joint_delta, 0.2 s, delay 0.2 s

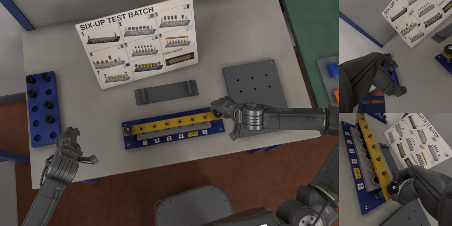R joints 100 62 -117 128 51 -46 55, 458 -167 93, 0 0 -100, 88 48 0, 18, tips 4 27 102, 22 58 105, 5 58 106, -9 36 47, -18 35 42. L joints 108 81 -105 122 67 -63 46, 484 331 185, 0 0 -100, -100 0 0, 52, tips 12 -7 104, 20 -71 105, 5 -72 105, -9 -34 55, -18 -33 50. Torso joints 749. Base. Camera 246 88 1170, 24 -7 -97, -30 -95 0

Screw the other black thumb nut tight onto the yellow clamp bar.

R506496505500509491503507t500496500i500503500m500504500r500500501l500500500 L500499500499500501500501t500500500i500500500m500500500r500500500l500500500 B500500500
